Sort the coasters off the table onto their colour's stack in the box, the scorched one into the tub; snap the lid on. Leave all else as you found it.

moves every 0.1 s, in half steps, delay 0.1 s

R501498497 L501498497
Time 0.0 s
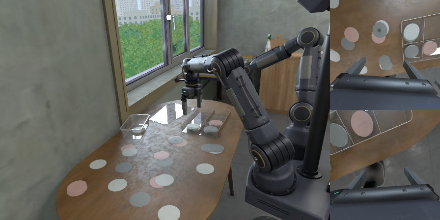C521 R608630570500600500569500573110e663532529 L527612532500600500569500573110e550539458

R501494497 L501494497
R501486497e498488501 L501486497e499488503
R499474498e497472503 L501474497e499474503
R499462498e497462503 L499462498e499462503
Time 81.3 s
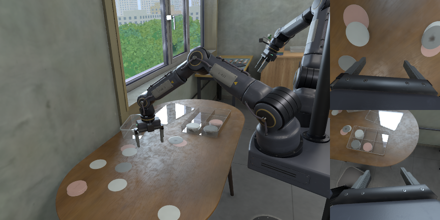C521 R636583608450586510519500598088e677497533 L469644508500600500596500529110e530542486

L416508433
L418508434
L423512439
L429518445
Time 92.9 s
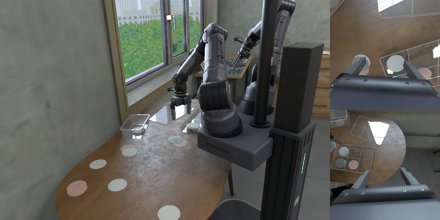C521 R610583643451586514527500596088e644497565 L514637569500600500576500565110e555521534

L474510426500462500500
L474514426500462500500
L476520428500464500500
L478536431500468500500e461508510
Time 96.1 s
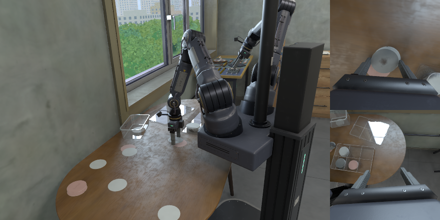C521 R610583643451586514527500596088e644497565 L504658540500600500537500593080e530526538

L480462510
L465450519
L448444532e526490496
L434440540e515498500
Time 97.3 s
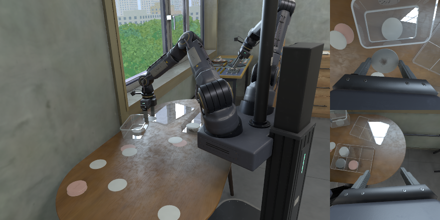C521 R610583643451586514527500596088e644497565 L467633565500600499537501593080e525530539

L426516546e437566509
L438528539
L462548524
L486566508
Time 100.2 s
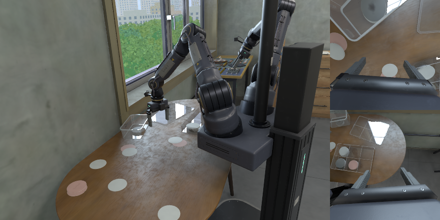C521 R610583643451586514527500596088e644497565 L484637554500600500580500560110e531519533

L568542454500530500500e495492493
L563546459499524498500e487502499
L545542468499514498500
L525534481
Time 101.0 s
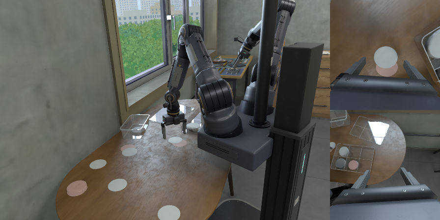C521 R610583643451586514527500596088e644497565 L503652542500600500593500537110e527519532

L504512498
L507526495
L504528494
L501524497
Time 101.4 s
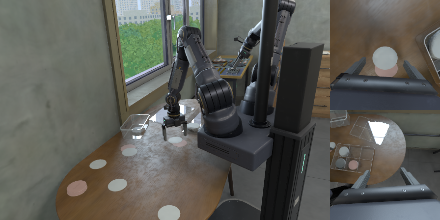C521 R610583643451586514527500596088e644497565 L504655542500600500593500537110e525521533

L499516498
L501510497
L501506497
L499506498
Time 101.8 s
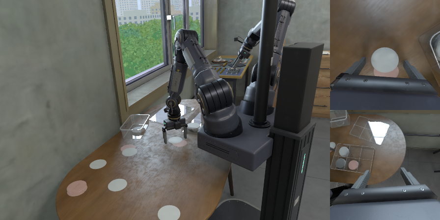C521 R610583643451586514527500596088e644497565 L504659542500600500593500537110e522524535

L499506498500500500469
hold
hold
hold
hold
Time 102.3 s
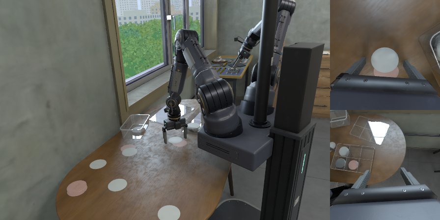C521 R610583643451586514527500596088e644497565 L504659542500600500593500537110e522524535

hold
hold
hold
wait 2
L499494498
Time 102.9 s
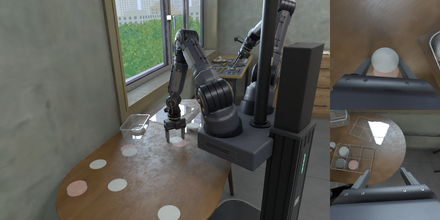C521 R610583643451586514527500596088e644497565 L504659542500600500593500537080e522524535

L502480499
L506456504
L514438512500502500500
L525432524500504500500e579460482
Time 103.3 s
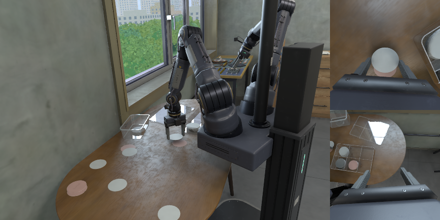C521 R609583643451586514527500596088e644497565 L505652543500600500593500537080e526521533

L537436537500506500500e588470483
L550452553500506500500e588486492
L562470565500506500500e582504500
L568486574500506500500e577518507
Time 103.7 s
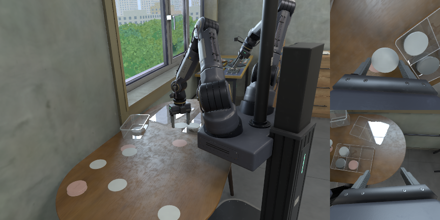C521 R610583643451586514527500596088e644497565 L514640553500600500594500533080e544514529

L568498574500506500500e566528512
L563512567502504499500e553534517
L556526557502504499500
L534540536
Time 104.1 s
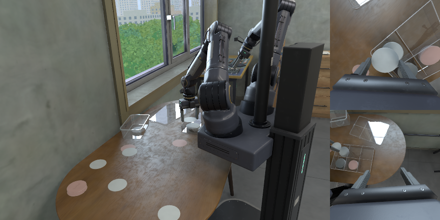C521 R610583643451586514527500596088e644497565 L528641568500600500596501530080e559519532

L514546514
L503540501
L500526500502500499508
L499512498
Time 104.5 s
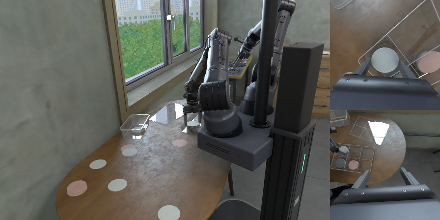C521 R609583643451586514527500596088e644497565 L532650572500600500596500529080e561527537

hold
hold
hold
hold
L501484497
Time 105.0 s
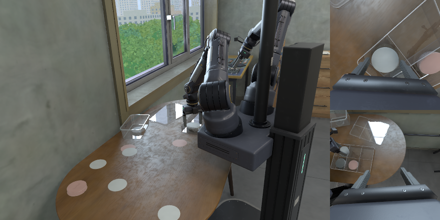C521 R610583643451586514527500596088e644497565 L531651572500600500596500529088e560528537

L500466496
L495454489
L486450476500500500522e504466474
L473462451
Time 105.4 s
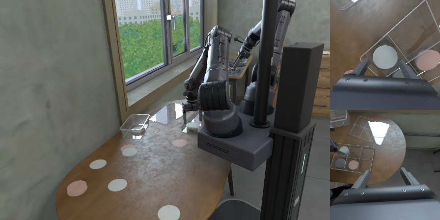C521 R610583643450586514527500596088e644497565 L531645571500600500596500529088e561523534

L459476428
L449490415
L447500409
L450510410
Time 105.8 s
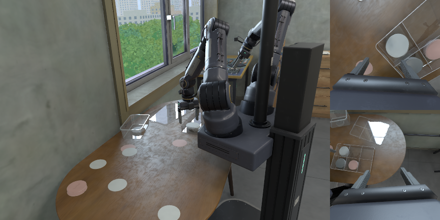C521 R610583643450586514527500596088e644497565 L523639557500600500596500529099e554514529

L450518412
L457532423e418504500
L464544435e412518506
L477546455e420526510
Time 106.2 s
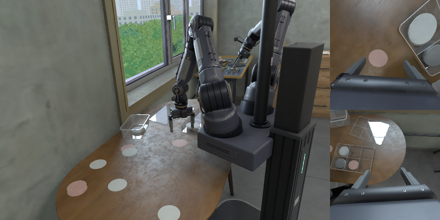C521 R610583643450586514527500596088e644497565 L512644539500600501596500529110e535511526

L488538477
L496520491
L499504498
hold
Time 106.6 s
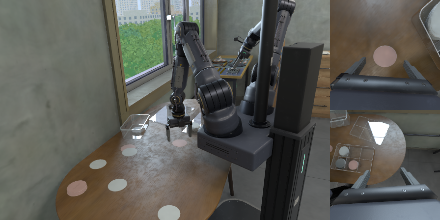C521 R609583643451586514527500596088e644497565 L509652533500600500596500529110e522516528

hold
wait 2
L499500498
hold
L498500496
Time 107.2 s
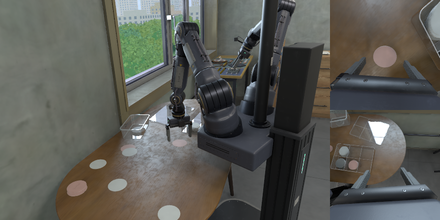C521 R610583643451586514527500596088e644497565 L509652533500600500596500529110e522516528

hold
hold
hold
L500514500
L500528500
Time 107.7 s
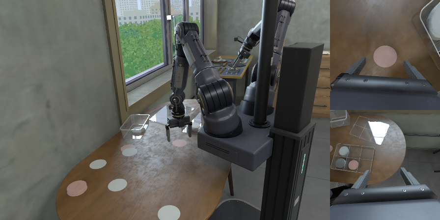C521 R610583643451586514527500596088e644497565 L509652533500600500596500529110e522516528

L497530499
L499522498
L501514497
L499510498
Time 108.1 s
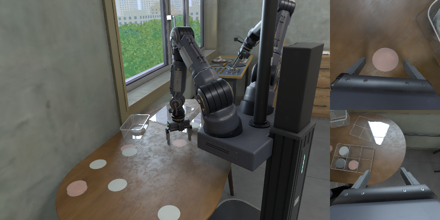C521 R609583643451586514527500596088e644497565 L509657534500600500596500529110e516521530

L499508498
L501506497
L501506497500500500469
hold
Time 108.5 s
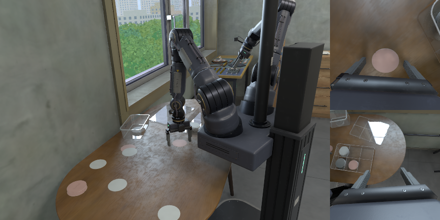C521 R610583643450586514527500596088e644497565 L509659533500600500596500529110e515522531

hold
hold
hold
hold
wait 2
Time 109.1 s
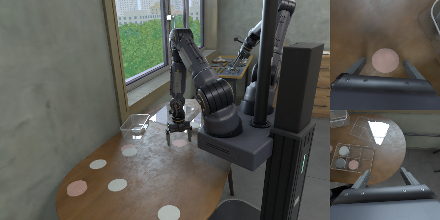C521 R610583643451586514527500596088e644497565 L509659533500600500596500529109e516522531

hold
hold
L499506498500500500497
hold
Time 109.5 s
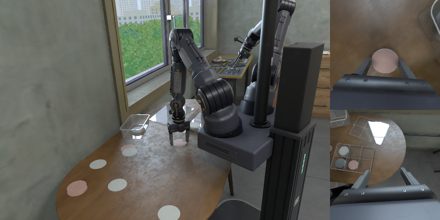C521 R610583643451586514527500596088e644497565 L509659533500600500596500529079e516522531

hold
hold
L500496500
L503482503
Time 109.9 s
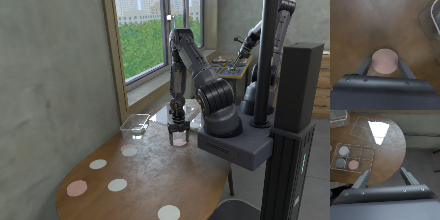C521 R610583643451586514527500596088e644497565 L509659533500600500596500529078e516522531

L513458510
L524440516
L540434529
L554438540
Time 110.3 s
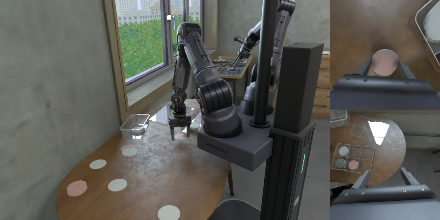C521 R610583643451586514527500596088e644497565 L511651536500600500596500529076e527515529

L567450552500500500503
L575468560e614502492
L579484565e602516496
L579494565e586524499
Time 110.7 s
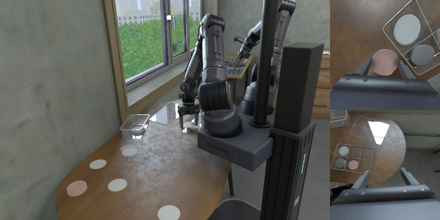C521 R610583643451586514527500596088e644497565 L526640547500600500596500529076e553511526

L582498566502500499497e580528499
L582500566
L581500564
L582500566
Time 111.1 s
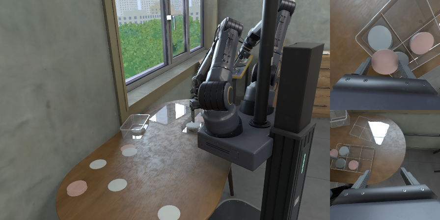C521 R610583643451586514527500596088e644497565 L543639562500600500596500529078e571517525

L582500566
L581504564e550546505
L567518552e539550510
L552532541e525550518
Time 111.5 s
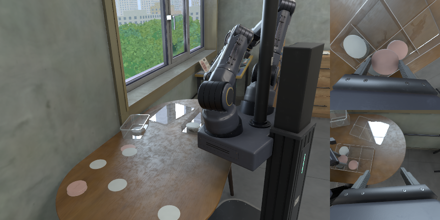C521 R610583643451586514527500596088e644497565 L561640577500600500596500529078e583526525

L527546523e511546521
L509554507
L502546499
L499528498500500500512
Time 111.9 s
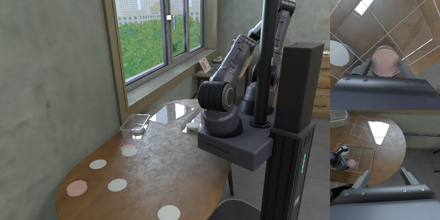C521 R610583643451586514527500596088e644497565 L568649583500600500596500529077e586536530

L498512496500500500500
hold
hold
hold
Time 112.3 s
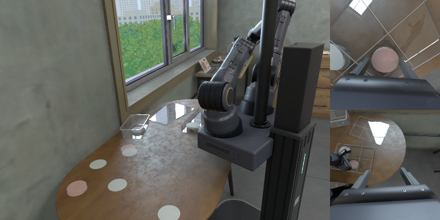C521 R610583643451586514527500596088e644497565 L568653583500600500596500529089e586538531

hold
L499482498
L499464498
L496450495
L485442489500500500522
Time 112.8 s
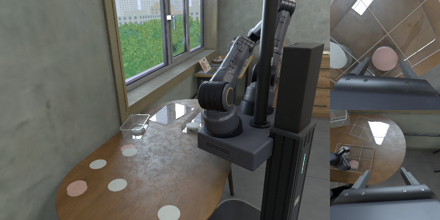C521 R610583643451586514527500596088e644497565 L568650583500600500596500529089e586536530

L458452476
L432468461e471460493
L416486455e461466501
L408494452e448468506
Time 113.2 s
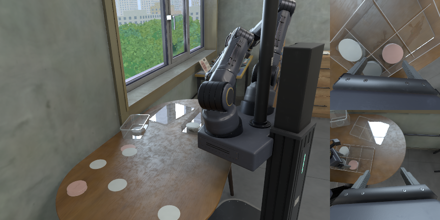C521 R610583643450586514527500596088e644497565 L560640578500600500596500529110e582526527

L406498450e441472509
L405498449e437476509
L405500449e432478509
L405500449e430480508
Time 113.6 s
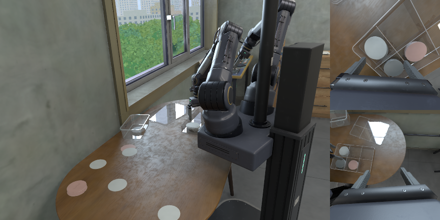C521 R610583643450586514527500596088e644497565 L539639568500600500596500529110e568519528

L405498449e427482507
L405498449e424484504
L405500449e418488502
L408502450e419494499
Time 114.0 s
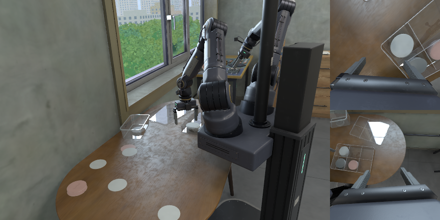C521 R610583643450586514527500596088e644497565 L518639557500600500596500529110e551515530

L405504449e419498497
L405506449e417502493
L406508450e418506491
L408510452e419510488
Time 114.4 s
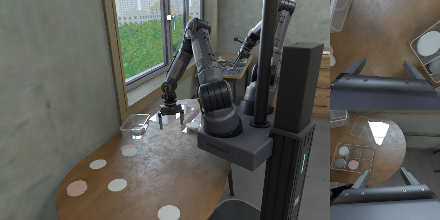C521 R610583643450586514527500596088e644497565 L497640546500600500596500529110e532514529

L405510449e418512486
L405510449e421516483
L408512450e427518481
L405512449e428522478
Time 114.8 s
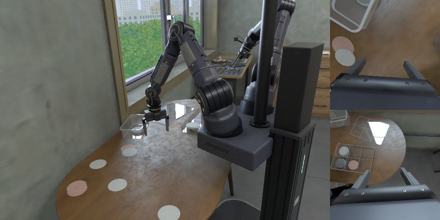C521 R610583643450586514527500596088e644497565 L476643536500600500596500529110e514516526

L406510450e432524476
L408512452e434526478
L413516452e436532477
L419520456e441536479
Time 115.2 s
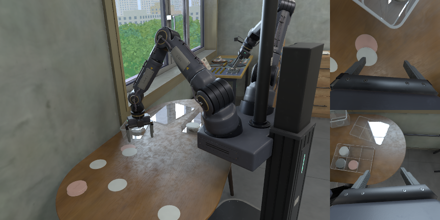C521 R610583643451586514527500596088e644497565 L455646525500600500596500529110e498522520

L441526468e455536486
L468526481e470530495
L488516492
L497504499
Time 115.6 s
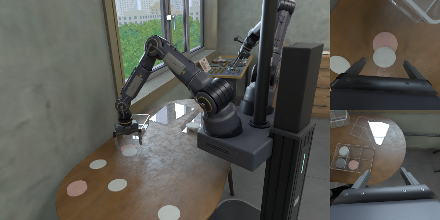C521 R609583643451586514527500596088e644497565 L442651518501600500596500529110e488529517

hold
hold
hold
hold
L504514498
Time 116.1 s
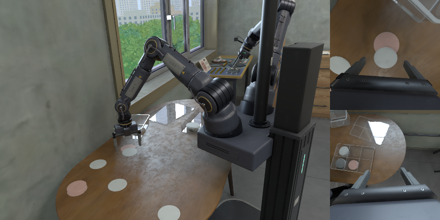C521 R609583643451586514527500596088e644497565 L442652518500600500596500529110e488530517

L506526498
L505528496
L501522497
L502516499
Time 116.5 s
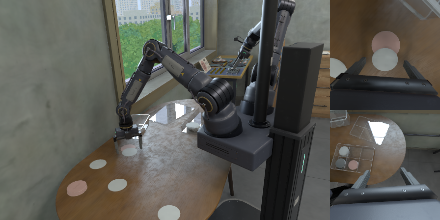C521 R609583643451586514527500596088e644497565 L443656518500600500596500529110e486532518

L501510497
L499506498
L499506498
hold
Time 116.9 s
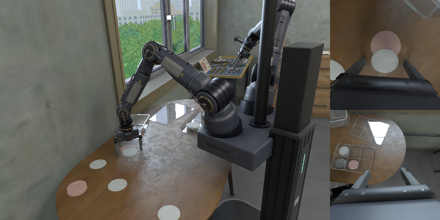C521 R610583643451586514527500596088e644497565 L443659518500600500596500529110e485534518

L501506497500500500469
hold
hold
hold
hold
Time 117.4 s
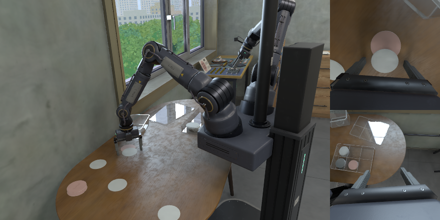C521 R610583643451586514527500596088e644497565 L443659518500600500596500529102e485534518

L499506498
hold
hold
L502494499
L507480501
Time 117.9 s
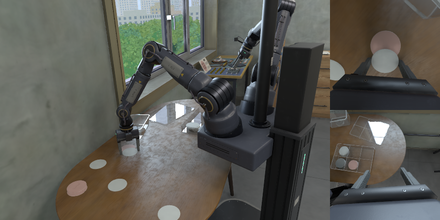C521 R610583643451586514527500596088e644497565 L443659518500600500596500529080e485534518

L520458511
L536440520
L554430530e564442512
L566428538e578440515
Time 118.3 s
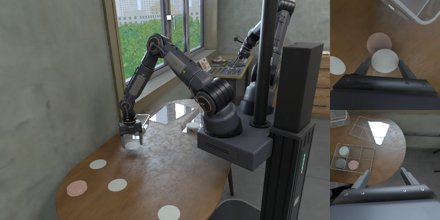C521 R609583643451586514527500596088e644497565 L449649522500600500596500529080e491527518

L572432542e581446512
L572438542e580452510
L568458539e569468510
L565482536e556484514
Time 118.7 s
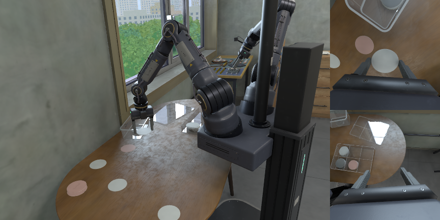C521 R610583643451586514527500596088e644497565 L464635531500600500596500529080e508514520

L572498544e556492520
L584504550e562498524
L591508553e566502524
L594508554e570504523
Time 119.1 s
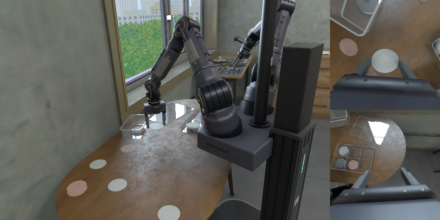C521 R610583643451586514527500596088e644497565 L481634541500600500596500529080e522512524

L592508555e572508522
L594508554e573510519
L592508555e572514518
L590508554e571516514
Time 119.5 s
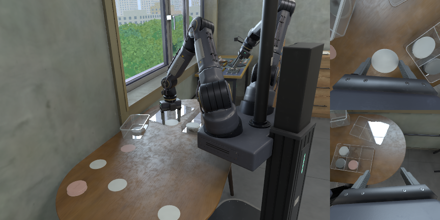C521 R610583643451586514527500596088e644497565 L502636554499600499596501529080e538513529

L591510553e572520511
L591510553e574522510
L588516550e566528512
L579526545e554534514
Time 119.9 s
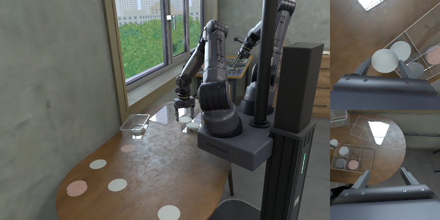C521 R610583643451586514527500596088e644497565 L522639566499600500596501529080e555518531

L551540529e527538519
L523548514e507536523
L505542502e496528521
L501530497502500499508e493518514
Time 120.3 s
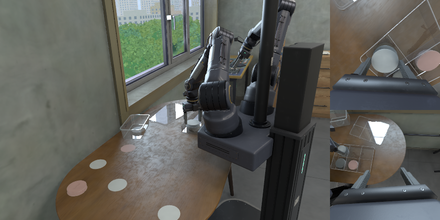C521 R610583643451586514527500596088e644497565 L532648572500600499596501529080e562526535

L499512498
hold
L499498498
hold
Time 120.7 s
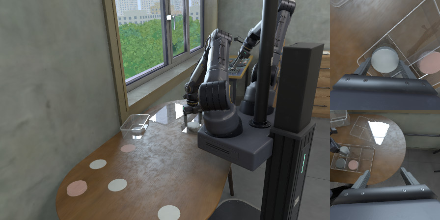C521 R610583643451586514527500596088e644497565 L532651572500600500596500529085e561528537

hold
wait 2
L499482498
L497464497
L487452490
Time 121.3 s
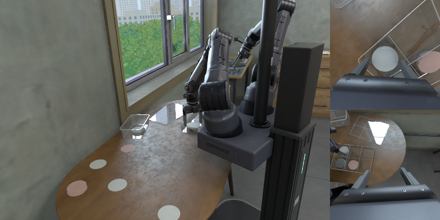C521 R610583643451586514527500596088e644497565 L531648572500600500596500529088e562527537

L471448482500500500522
L443458472
L417472461e447474492
L405482453e438480496
